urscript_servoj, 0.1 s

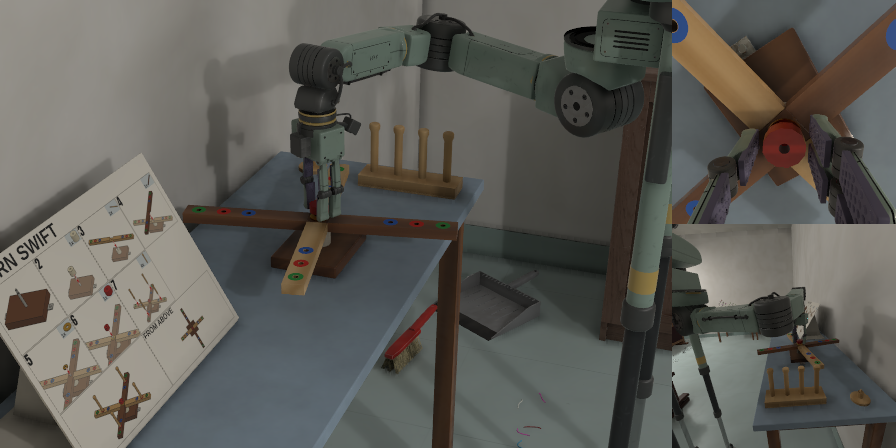R joints 30 92 -82 109 -85 97 -160, 650 198 97, 0 0 -100, -87 49 0, 42. Torso joints 620. Base. Camera -57 1765 898, 36 -82 -44, -92 -39 -1
servoj([0.5179, 1.6071, -1.4281, 1.9096, -1.4849, 1.6946, -2.8002])
rq_move(166)
set_torso([0.620])
set_base([0.000, 0.000, 0.0000])

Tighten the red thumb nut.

servoj([0.5180, 1.6067, -1.4286, 1.9095, -1.4853, 1.6945, -2.8045])
set_base([0.000, 0.000, -0.0002])
